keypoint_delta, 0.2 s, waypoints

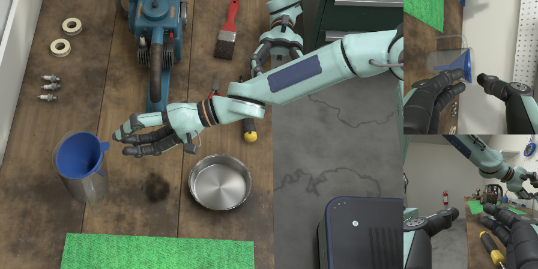R 185 1222 922, -13 -12 -98, -99 3 13, 45, tips 0 -35 177, 15 33 178, -15 33 178. L -168 1163 715, -94 32 -15, -30 -95 -11, 23, tips 0 23 177, 15 -22 179, -15 -22 178. Camera 1999, 0 85 53, 100 0 0

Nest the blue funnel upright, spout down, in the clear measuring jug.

R500500500505500499496500500t500500500i500501500m500500500 L489504498502505500499496499t500498499i500502499m500501500
